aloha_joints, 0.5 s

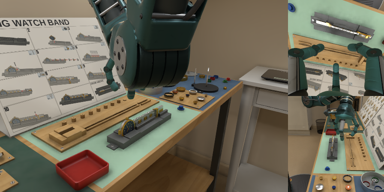R joints 51 17 100 -39 -102 -118, 283 -355 95, 0 0 -100, 59 81 0, 69, tips 0 -43 150, 37 21 150, -37 21 150. Torso joints 779. Base. Camera 88 206 295, 25 -90 -35, -96 -28 3
[0.884, 0.305, 1.737, -0.688, -1.774, -2.065, 0.47, 0.000, -0.043, 0.150, 0.037, 0.021, 0.150, -0.037, 0.021, 0.150, 0.779, 0.000, 0.000, 0.000]

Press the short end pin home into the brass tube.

[0.880, 0.308, 1.732, -0.684, -1.769, -2.065, 0.46, 0.000, -0.042, 0.150, 0.037, 0.021, 0.150, -0.037, 0.022, 0.150, 0.779, 0.000, 0.000, 0.000]
